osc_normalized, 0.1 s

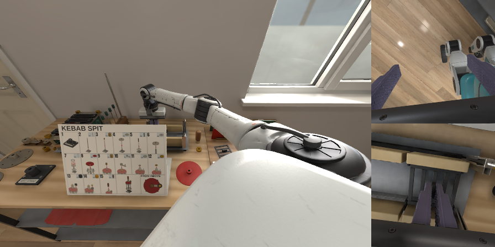R 590 -391 67, -2 1 -100, 79 61 -1, 7. L 248 279 365, 0 0 -100, 0 -100 0, 128. Base. Head -52 38. Camera 123 -68 561, 49 -62 -61, -79 -61 0

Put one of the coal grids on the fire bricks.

[0.000, 0.000, -0.008, 0.000, 0.000, 0.000, 0.99, 0.000, 0.000, 0.000, 0.000, 0.000, 0.000, -1.00, 0.000, 0.000, 0.000, 0.000, 0.000]
